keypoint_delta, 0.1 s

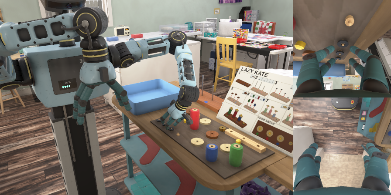R -128 254 557, 0 100 0, 85 0 53, 112, tips 19 -66 131, 19 66 131, -19 66 131, -19 -66 131. L 85 543 1008, -35 84 43, -77 0 -63, 35, tips 18 26 131, 19 -26 131, -19 -25 131, -19 26 131. Base. Camera 1408, -2 37 93, 100 5 0

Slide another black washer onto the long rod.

R500500500500500500500500500 L500511500497500496504500502i500500500m500500500r500500500 B500500500
